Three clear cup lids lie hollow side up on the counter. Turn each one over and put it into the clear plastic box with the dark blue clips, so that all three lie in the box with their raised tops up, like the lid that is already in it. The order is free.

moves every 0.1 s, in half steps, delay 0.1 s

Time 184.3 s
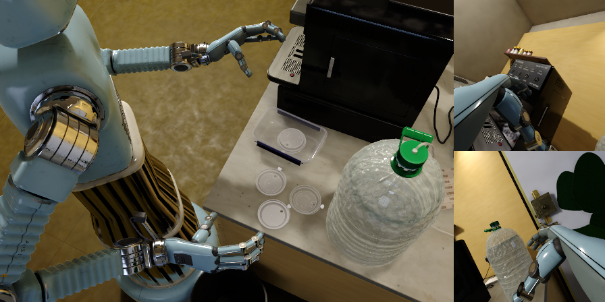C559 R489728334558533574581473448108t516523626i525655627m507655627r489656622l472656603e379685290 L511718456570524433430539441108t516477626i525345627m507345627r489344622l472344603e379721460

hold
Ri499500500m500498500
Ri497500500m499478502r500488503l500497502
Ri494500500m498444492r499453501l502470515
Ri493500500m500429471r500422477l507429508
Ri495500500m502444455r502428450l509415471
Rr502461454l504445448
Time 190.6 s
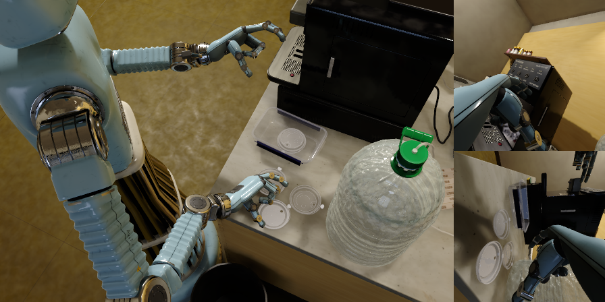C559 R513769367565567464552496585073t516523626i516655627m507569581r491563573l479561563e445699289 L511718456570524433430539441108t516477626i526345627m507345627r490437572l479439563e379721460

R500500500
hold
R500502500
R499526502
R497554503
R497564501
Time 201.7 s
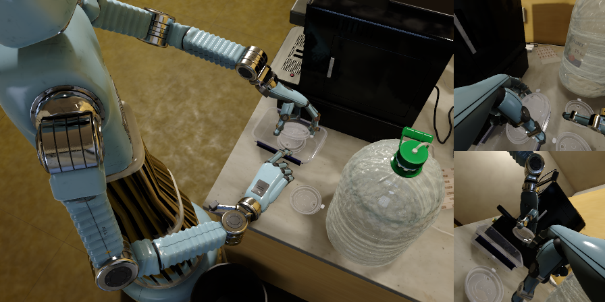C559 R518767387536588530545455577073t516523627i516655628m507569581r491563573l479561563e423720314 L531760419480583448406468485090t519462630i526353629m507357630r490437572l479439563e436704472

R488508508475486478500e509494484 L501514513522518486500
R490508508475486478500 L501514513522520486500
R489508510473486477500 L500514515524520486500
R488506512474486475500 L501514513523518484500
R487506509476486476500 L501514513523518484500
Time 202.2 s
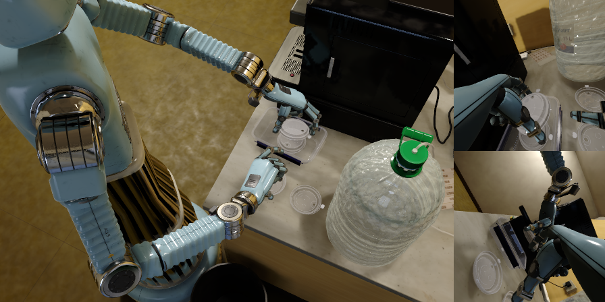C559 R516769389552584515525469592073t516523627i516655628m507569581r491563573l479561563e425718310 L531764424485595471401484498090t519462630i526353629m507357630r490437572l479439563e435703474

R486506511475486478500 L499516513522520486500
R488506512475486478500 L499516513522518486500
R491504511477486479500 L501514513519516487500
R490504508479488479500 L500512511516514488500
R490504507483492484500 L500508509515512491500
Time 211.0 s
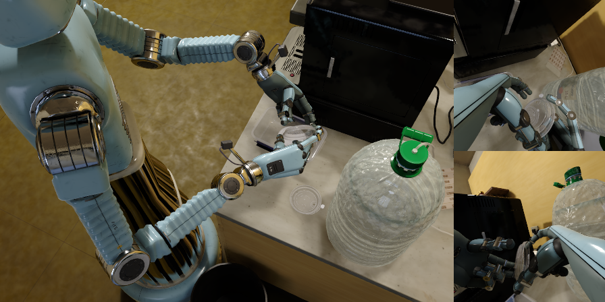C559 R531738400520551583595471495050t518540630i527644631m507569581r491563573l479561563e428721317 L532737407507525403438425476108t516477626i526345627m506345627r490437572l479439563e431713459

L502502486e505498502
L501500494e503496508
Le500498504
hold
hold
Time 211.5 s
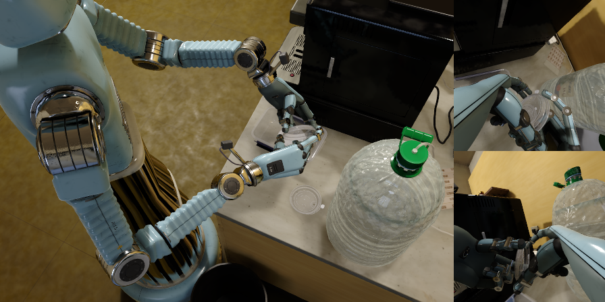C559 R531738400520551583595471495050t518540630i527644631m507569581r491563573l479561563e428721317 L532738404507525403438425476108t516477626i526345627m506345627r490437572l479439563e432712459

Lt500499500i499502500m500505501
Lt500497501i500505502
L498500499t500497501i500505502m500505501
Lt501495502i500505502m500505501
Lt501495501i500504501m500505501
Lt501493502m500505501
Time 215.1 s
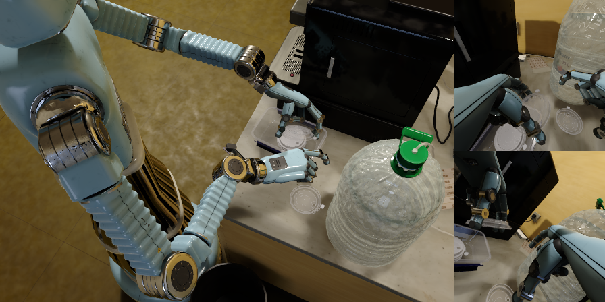C559 R534757384527596503593474526071t516524626i517655628m507569581r491563573l479561563e456707304 L532756415484580442403477495091t518462630i525353629m507356630r490437572l479439563e433707470

R503518497466500498500 L500518515523524484500
R503518499466500498500 L500518515521524483500
R501520498466500498500 L497520516520524485500
R501520498468500499500 L497520516522524486500
R503520499469498497500 L499518517522524486500
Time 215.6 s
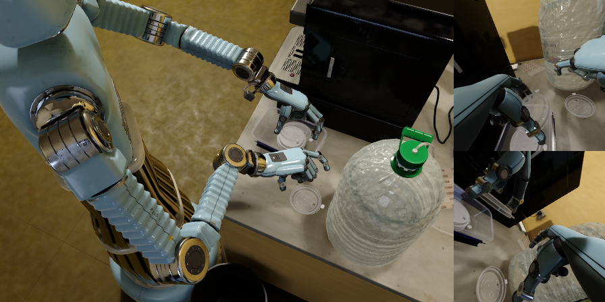C559 R535762382529591472592481534071t516524626i516655628m507569581r491563573l479561563e462708312 L532762420486592464402491515091t518462630i525353629m507356630r490437572l479439563e434704474

R503522499467498496500 L499518517522526486500
R503520499466500498500 L497518516522526486500
R501520498468500499500 L498518519521524487500
R501518498470500498500 L496516518518524488500
R502516496475500497500 L497514516516522489500
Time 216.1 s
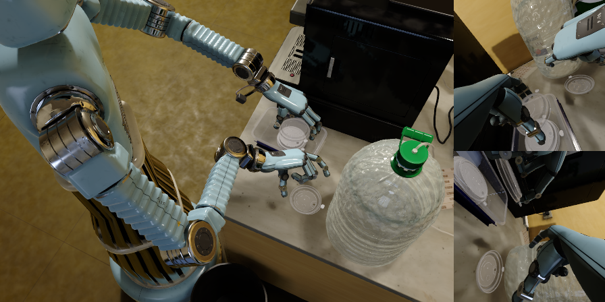C559 R536767380532578445592490539071t516524626i517655628m507569581r491563573l479561563e465711321 L532767426494599487407499537091t518462630i525353629m507356630r490437572l479439563e436699478

R503514499479500497500 L497512516514518493500
R501512498483500499500 L499508513511512494500e513480510
R500508500489500500500 L499506506509510495500e510486507
R500502500494500499500 L500502504
R500500500
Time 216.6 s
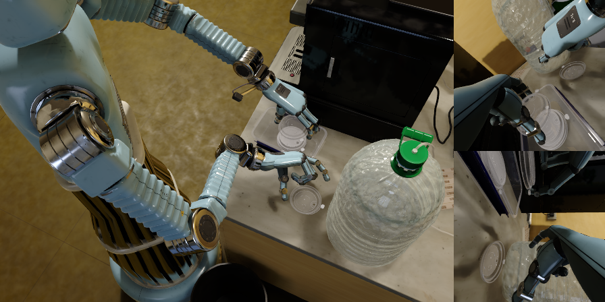C559 R537770379533565432591496540071t516524626i516655628m507569581r491563573l479561563e466712327 L532770430500600500414500551091t518462630i525353629m507356630r490437572l479439563e440694481

hold
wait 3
L499500497
hold
hold
L498498499
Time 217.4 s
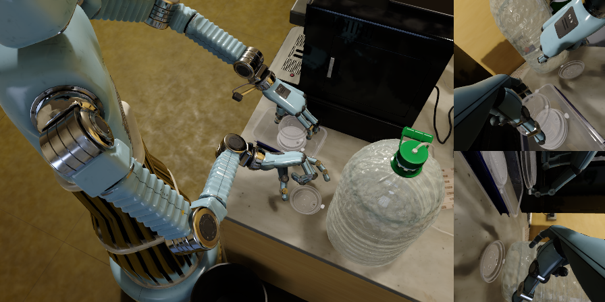C559 R537770379533565431591496540071t516524626i517655628m507569581r491563573l479561563e466712328 L532770430500600500415500552091t518462630i525353629m507356630r490437572l479439563e440694481

hold
R498504499 L500504500
R500530500 L499524502
R500556500 L499544502
R501562498 L497550501
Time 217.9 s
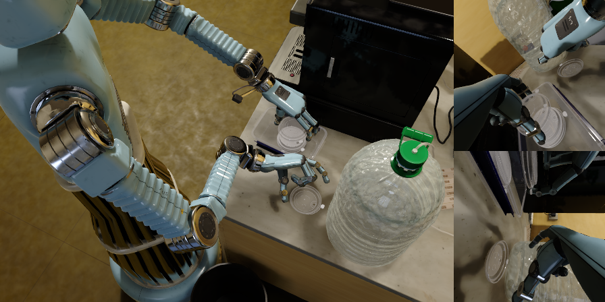C559 R537775379533565431592497540071t516524626i516655628m507569581r491563573l479561563e466713329 L532774430500600500415500552091t518462630i525353629m507356630r490437572l479439563e440695480

R500556500 L497546501
R500544500 L499536502
R500534500 L502528501
R500524500 L500520500
R497514501 L498514499
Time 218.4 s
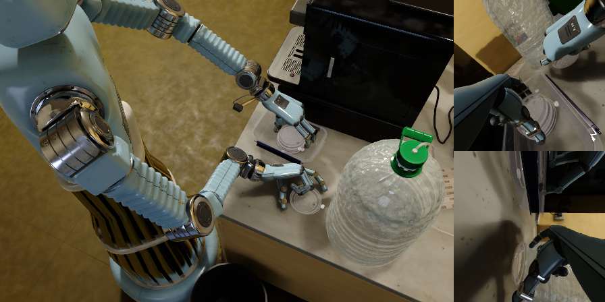C559 R537788379533564431591496540071t516524626i516655628m507569581r491563573l479561563e463716336 L532784430500600500415500552091t518462630i525353629m507356630r490437572l479439563e443697474

R497506501
hold
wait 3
Ri503500500
Rt500503501i502495502
Ri502495502
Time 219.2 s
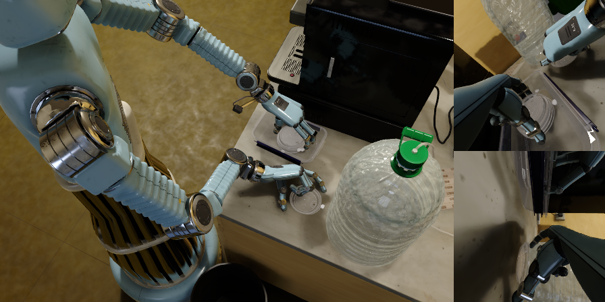C559 R537789379533565431591496540071t516524626i517655628m507569581r491563573l479561563e463716338 L532785430500600500414500552091t518462630i525353629m507356630r490437572l479439563e443698473

Rt501505502i503495502
Rt501505502i502495502
Rt501507501i502495501
Rt501507501i502495501
Rt501507501i502495501
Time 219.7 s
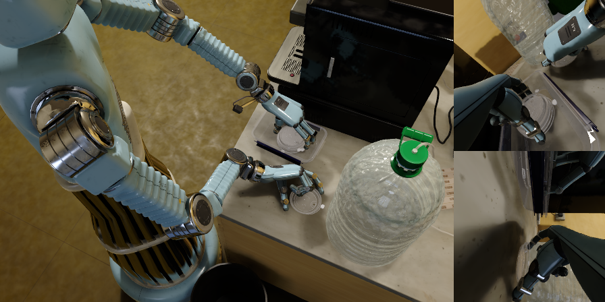C559 R537789379533565431591496540060t517531629i521646631m507569581r491563573l479561563e463716338 L532785430500600500414500552091t518462630i525353629m507356630r490437572l479439563e443698473

Rt501507501i502495501
Rt501507501i502495501
Rt501507501i502495501
hold
Lt500496501i500503501m500504501
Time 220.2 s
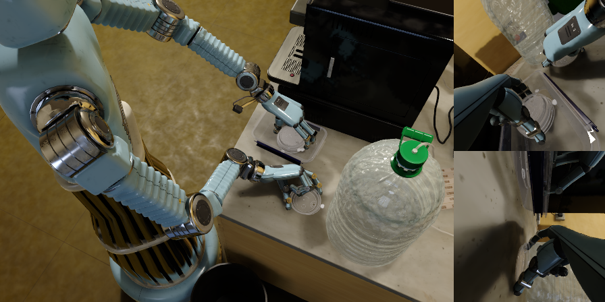C559 R537789379533565431591496540050t518539630i525643631m507569581r491563573l479561563e463716337 L532785430500600500414500552091t518462630i525353629m507356630r490437572l479439563e443698473

Lt500499500i500501500m500501500
R500496500502500501500 Lt500501500i500499500m500499500
R500464500505500502500 Lt500503497i500496500m500497500
R498434499510500502500 Lt500506498i500496500m500495500
R496432500521502503500e508482442 Lt499512497i500495499m500491499
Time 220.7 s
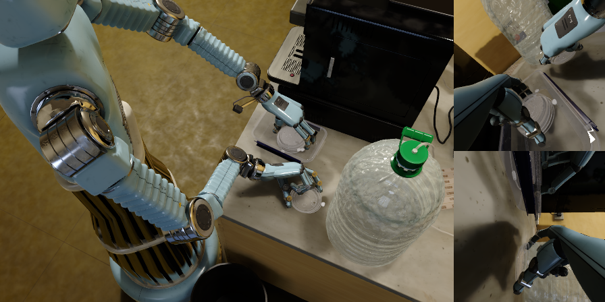C559 R537784379532567433591496540050t518540630i526643631m507569581r491563573l479561563e463716335 L532785430500600500414500552098t518466629i526350629m507353630r490437572l479439563e443698473

R492446499531502505500 L500496500
R492458499535504505500 L500472500i500497499m500496499e497486521
R492468499537504506500 L498446499498500499500t499503499m500499499e488482536
R491476500537502506500 L496426500494500499500
R492480499538502504500 L488420497487498501500m499499499
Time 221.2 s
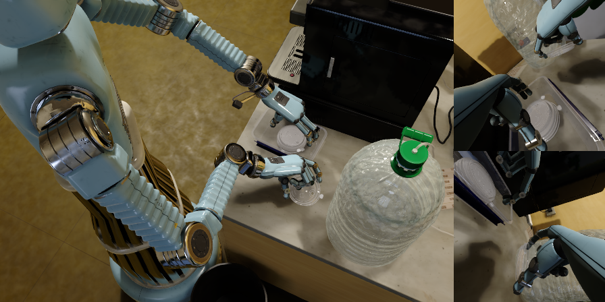C559 R534772380527586456593489536050t518539630i526643631m507569581r491563573l479561563e463712320 L531778430501600499415501552108t516477627i526345628m507346628r490437572l479439563e442696477

R492484499537504506500 L483428494478496501500
R492486499537504506500 L477446492470498499500
R492486499538502504500 L478464490468498499500
R490488498537502506500 L480474491470496499500
R490490498537502506500 L481478489470498499500
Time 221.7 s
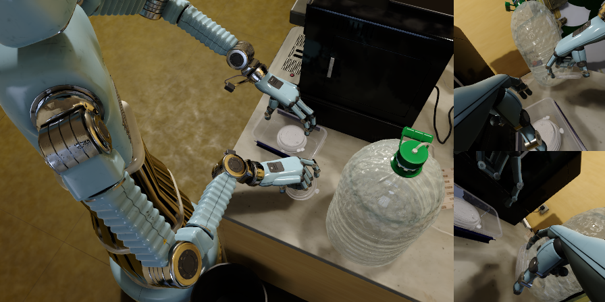C559 R532769381522597489594482528050t518539630i526643631m507569581r491563573l479561563e458709309 L527762427501597476413513548108t516477627i526345628m506345627r490437572l479439563e435691488

R492490499537502506500 L484480491469500497500
R491488500536504507500 L487482490469500497500
R491490500538504508500 L489484491468500499500
R490490502537504510500 L491484491468502499500
R492486503534504511500 L492486490470502498500
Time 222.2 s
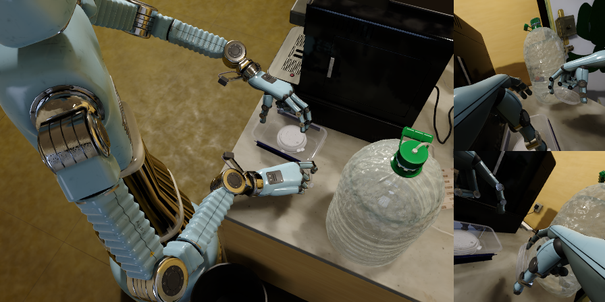C559 R529766383515596523596481518050t518539630i526643631m507569581r491563573l479561563e451708302 L523756424503586449413528542108t516477627i526345628m506345627r490437572l479439563e423704482

R492484507534504511500 L494486489470502498500
R490486508535504514500 L494486489469502497500
R490484508535506516500 L494486489469502497500
R491480511532506517500e504488486 L496486489470502498500
R491478516531504518500e524476480 L496486489470502499500
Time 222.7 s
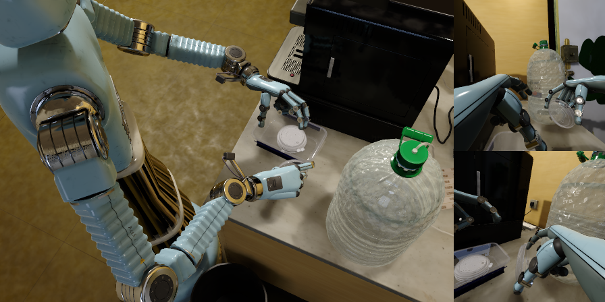C559 R526761386504585553599490508050t518539630i526643631m507569581r491563572l479561563e446707298 L522751420504568426415541533108t516477627i526345628m506345627r490437572l479439563e421712472

R492476518531504523500e535468481 L497488488470504499500
R491474520528504526500e553456480 L497488488470504498500
R490470526525502527500e583434482 L499486488470504498500
R490470528522502530500e609408492 L499490488472504498500
R492470527519502531500e617392504 L499490488475502497500
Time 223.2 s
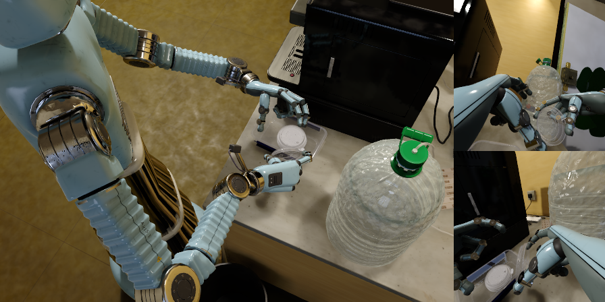C559 R522753394489567574599511504050t518539630i526643631m507569581r491563572l479561563e459696294 L521746416502544410417551523108t516477627i526345628m506345627r490437572l479439563e425715463

R495472520514500528500e603398515 L498492490478502499500
R495476515511500525500e579414520 L499494493483502499500
R496480514507500519500e555436520 L498494495487502499500
R498486510505500513500e536456516 L500494496491502500500
Re520474509 L499498497496502500500
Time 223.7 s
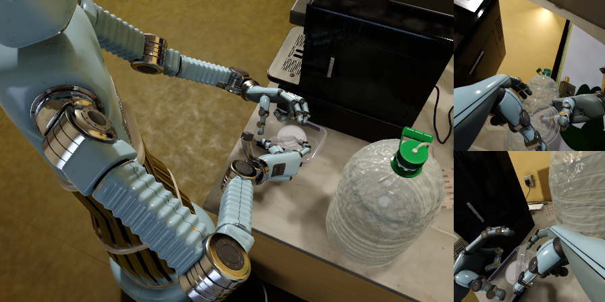C559 R521746399478554581595532505050t518539630i526643631m507569581r491563572l479561563e482673297 L520744414501528404418555515108t516477627i526345628m506345627r490437572l479439563e431714457

hold
hold
hold
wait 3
L501500503
hold
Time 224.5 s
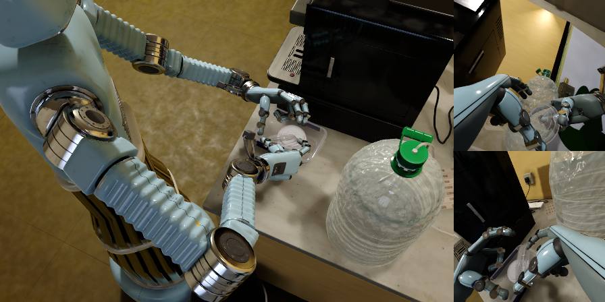C559 R520746399476553582594533506050t518539630i526643631m507569581r491563572l479561563e485670298 L520744413500527404418556515108t516477627i526345628m506345627r490437572l479439563e432713456

hold
hold
L497506477
L498512455
L499512453
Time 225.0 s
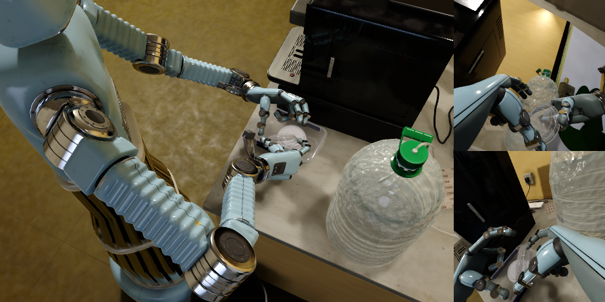C559 R520746400476553582594533506050t518539630i526643631m507569581r491563572l479561563e485670298 L520744412500527404418556515108t516477627i526345628m506345627r490437572l479439563e433713455

L500510465
L499508478
L499504487
L500500491
hold
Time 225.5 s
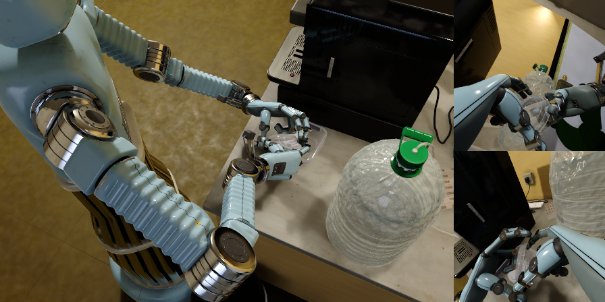C559 R520746399476553582594533506050t518539630i526643631m507569581r491563572l479561563e485670298 L520747403501527404418556515108t516477627i526345628m506345627r490437572l479439563e434714450

hold
L499500502
Lt500498501i500501500m500504501
Li500505502m500505501
Lm500505501
Lt501495501i500504501m500505501
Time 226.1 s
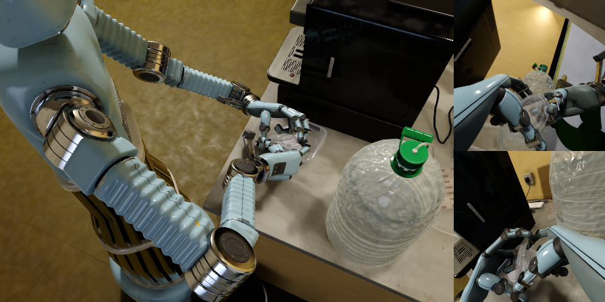C559 R520746399476553582594533506050t518539630i526643631m507569581r491563572l479561563e485670298 L520747403500527404418556515108t516475627i526348629m506349628r490437572l479439563e434714450

Lt501493501m500505501
Lt501493501i500502500m500505501
Lt501493501i500502500m500505501
Lt501493501m500505501
Lt501493501i500502500m500505501
Lt501493501m500503500
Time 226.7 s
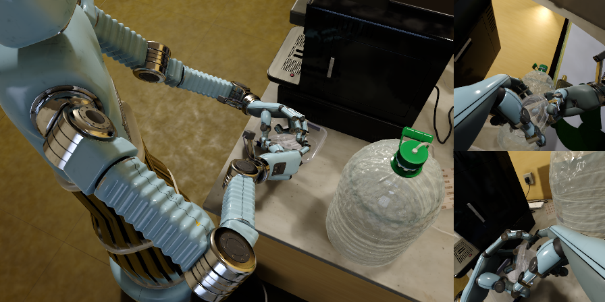C559 R520746399476553582594533506050t518539630i526643631m507569581r491563572l479561563e485670298 L520747403500527404418556515093t518464629i526353629m506357630r490437572l479439563e434714450

Lt501493501i500502500m500502500
R497500501 Lm501503500
Li500502500
Rt500503500i500495501
Rt500501500i500498500 Li500502500
Rt500499500i500501500
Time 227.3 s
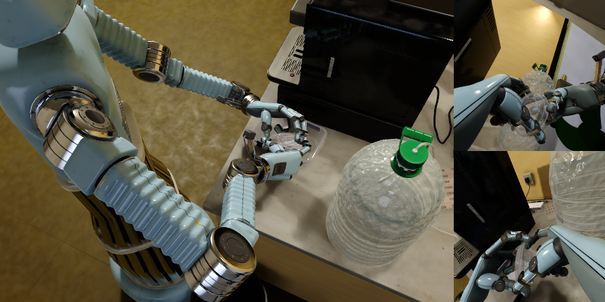C559 R521746399476553582594533506050t519540630i526644631m507569581r491563572l479561563e485670298 L520747403500527404418556515087t518461630i526356629m507358630r490437572l479439563e434714450

Rt500497498i500503501 Li500502500
R498502499t500494498i500503501
R498504486t499488497i496506499e497494492
R498506471t498489498i492507497e493488486 L499502502502500501500
R494506460t498491498i492505497e485486476 L503506508512496503500
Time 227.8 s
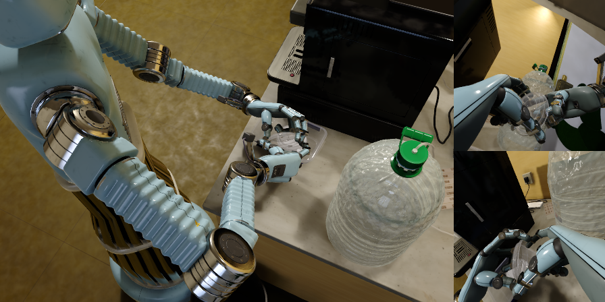C559 R520747397476553582594533506063t518530628i524651630m507569581r491563572l479561563e485670298 L520747403500527404418556515087t519460630i526356629m507358630r490437572l479439563e434714450

R486508454e476490470 L506510516524494504500
R477508453 L505514522530492507500
R473506453i499501499 L506516525532490508500
R470504454t499498499 L509516524534490507500
R468504455t499498500 L510516522534490507500
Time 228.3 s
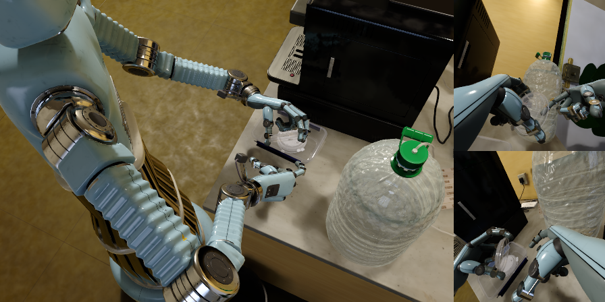C559 R515748385476553582594533506070t517525627i517655627m507569581r491563572l479561563e478667290 L523751408504550413414546522086t519460630i526356629m507358630r490437572l479439563e425717457

R468506455i499500500 L510516522534490507500
R466504458t500499500 L509518524534490507500
R466502458 L510518522534490507500
R467502461 L510516522534490507500
R468504464 L511516520536490507500
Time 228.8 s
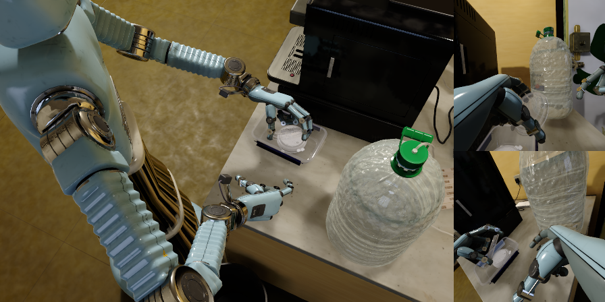C559 R506749373476553581594533505072t516523627i516655627m507569581r491563572l479561563e469664281 L526758415507575435409532527086t519460630i526356629m507358630r490437572l479439563e420714469

R473502468 L512516516534492507500
R480502476e474494484 L512512508526494505500
R487500485 L507508508520494505500e593386557
R488502488 L502508510518496504500e603378535
R488502488 L504518526522494505500e598388507
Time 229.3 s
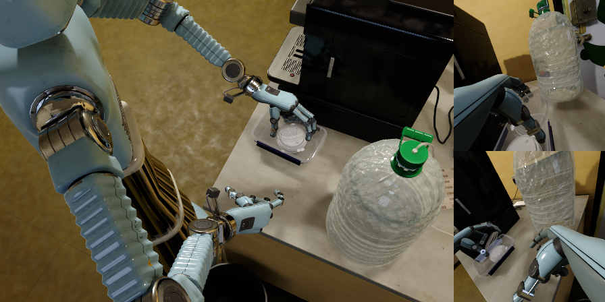C559 R500750366476553582594533506072t516523627i516655627m507569581r491563572l479561563e462662277 L528761419507590457406520527086t519460630i526356629m507358630r490437572l479439563e435694485

R487500485 L506520525527492508500e591402482
R487500485 L510522526535490509500e582418464
R489500486 L510524522537490510500e572432451
R492500490 L507522519533492508500e563446447
R494500495 L507520514530494507500e550458448
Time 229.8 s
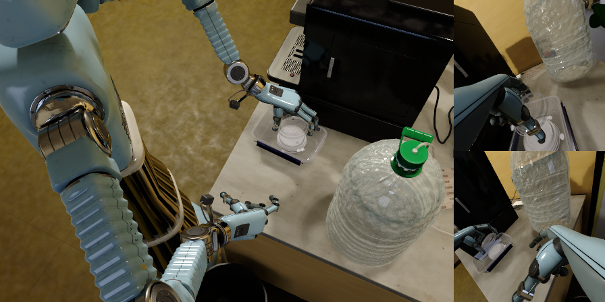C559 R497750362476553582594533506072t516523627i516655627m507569581r491563572l479561563e459660275 L531767427504598483403508523086t519460630i526356629m507358630r490437572l479439563e458670481

L501520503523496508500e553460430
L495520496516498507500e565450395
L503506503514498504500e557448387
L508496506e531470431
L502498501e510490474
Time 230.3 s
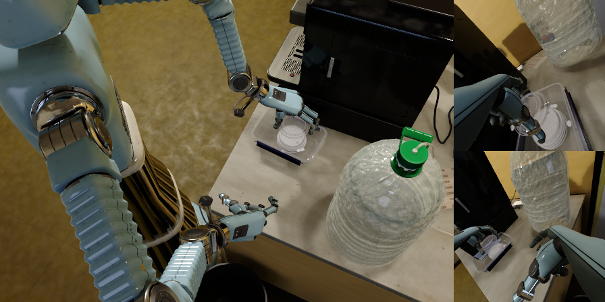C559 R496750361476553582594533506072t516523627i516655627m507569581r491563572l479561563e459660275 L533770430501600499402501519086t519460630i526356629m507358630r490437572l479439563e472658460

hold
hold
L498502495500500500500
L497502497
L493518497
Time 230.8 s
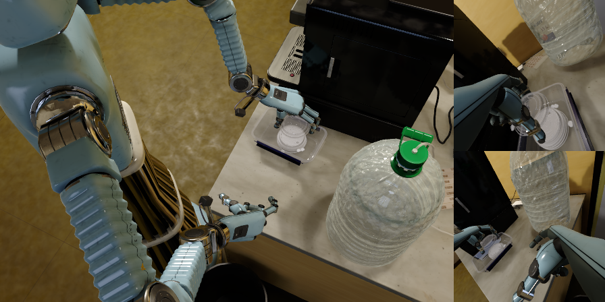C559 R496750361476553582594533506072t516523627i516655627m507569581r491563572l479561563e459660275 L532770430500600500402500519086t519460630i526356629m507358630r490437572l479439563e473656456

L490538498e488542512
L491544496e482552520
L494540499e481550518
L497532501e484542512
L499524502e484532511
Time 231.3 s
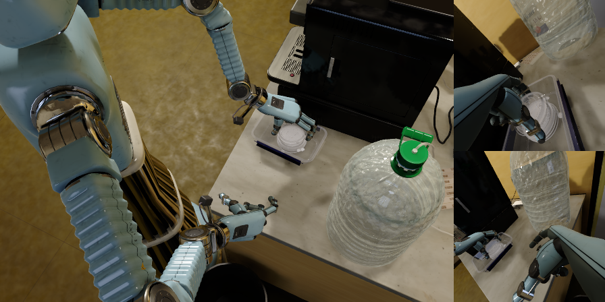C559 R496750362476553582594533506072t516523627i516655627m507569581r491563572l479561563e459660275 L530780429500600500402500519086t519460630i526356629m507358630r490437572l479439563e470666459

L500518500e488524508
L498512499e490518507
L497508501
hold
hold
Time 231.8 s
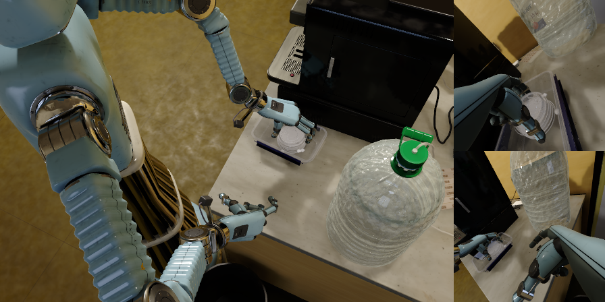C559 R496750362476553582594533506072t516523627i516655627m507569581r491563572l479561563e459660275 L531783430500600500402500519086t519460630i526356629m507359630r490437572l479439563e467672461

hold
hold
hold
hold
hold
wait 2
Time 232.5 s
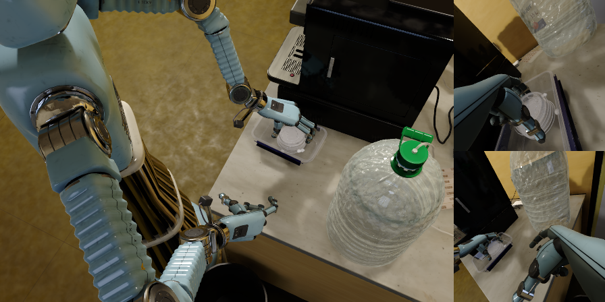C559 R496750362476553582594533506072t516523627i516655627m507569581r491563572l479561563e458660275 L531783430500600500402500519086t519460630i526356629m507359630r490437572l479439563e467672461

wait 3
Lt500498500i500501500m500501500
Lt500501500i500499500m500499500
Lt500502498i500497500m500497500
Lt500504498i500496500m500495500
L498498499t499512498i500492500m500489500
L498472499t498515497i500493499m500488498e503478519
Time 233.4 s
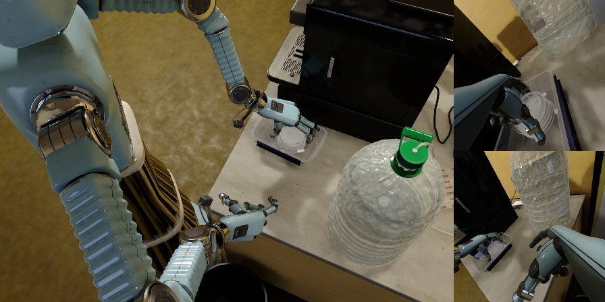C559 R496750362476553582594533506072t516523627i516655627m507569581r491563572l479561563e459660275 L530783430500600500402500519095t519464628i526352629m507354630r490437572l479439563e467672461

L497444501t498511498e520438505
L489426506i500498499m499498498e537404475
L476422514e531394475
L460430526m500501500e507418519
L448440534e483442562
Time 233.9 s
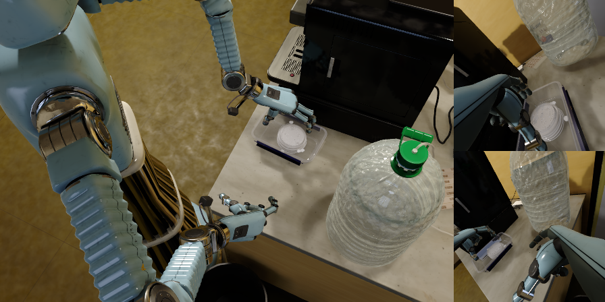C559 R496750361476553582594533506072t516523627i516655627m507569581r491563572l479561563e459660275 L527767431501600500402501519108t516477626i526345628m507345627r490437572l479439563e472655460

L445456535e469464578
L452466529e465478574
L457476522e465488563
L466482518e468492551
L480490511e481498529
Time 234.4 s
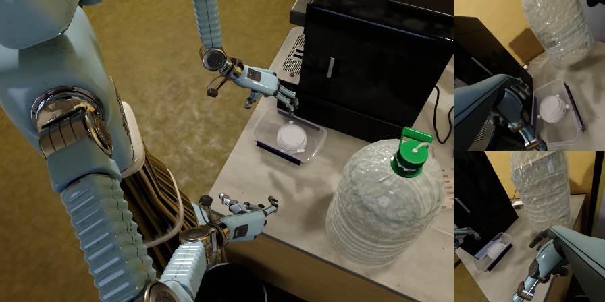C559 R496750362476553582594533506072t516523627i516655627m507569581r491563572l479561563e459660275 L514757439500600500402500519108t516477626i526345627m507345627r490437572l479439563e465645477

Le493498510
L500500500
L500500500
hold
hold
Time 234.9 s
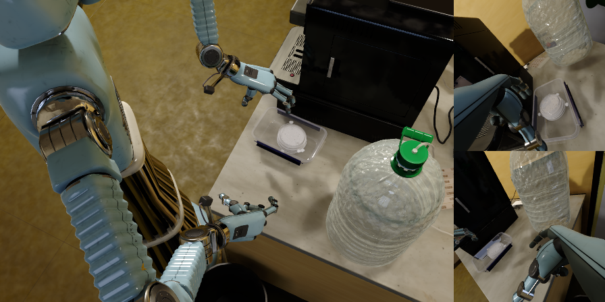C559 R496750362476553582594533506072t516523627i516655627m507569581r491563572l479561563e459660275 L512756440500600500402500519108t516477626i526345627m507345627r490437572l479439563e463645481

hold
hold
hold
hold
hold
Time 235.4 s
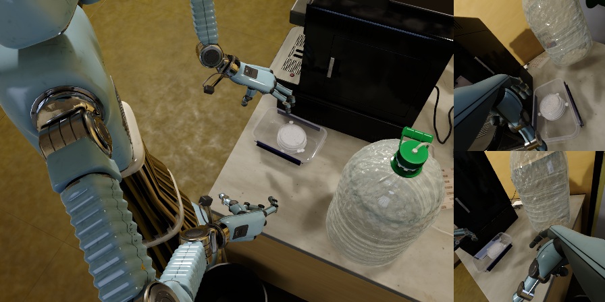C559 R496750362476553582594533506072t516523627i516655627m507569581r491563572l479561563e459660275 L512756440500600500402500519108t516477626i526345627m507345627r490437572l479439563e463645481

hold
hold
